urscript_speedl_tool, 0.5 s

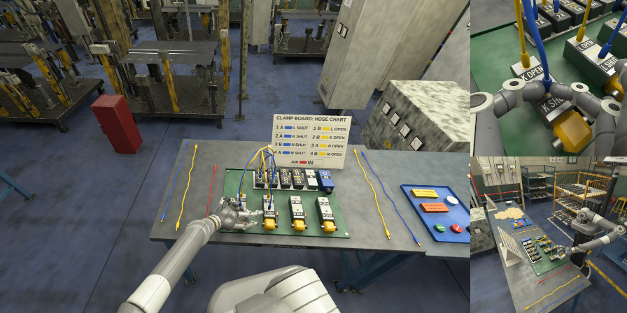R 25 821 500, 57 47 68, 76 0 -65, 5, tips 0 -17 159, 30 95 176, 0 11 161, -30 94 176. Base. Head -13 45. Camera 905, 0 71 71, 100 0 0

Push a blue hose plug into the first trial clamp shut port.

speedl(in_tool([0.002, -0.001, 0.003, 0.00, 0.00, 0.00]), a=5)
rq_move(255)
set_thumb([0.000, -0.017, 0.012])
set_index([0.000, 0.000, 0.000])
set_middle([0.000, 0.026, 0.021])
set_ring([0.000, 0.000, 0.000])
set_base([0.000, 0.000, 0.000])
set_head([0.00, 0.00])
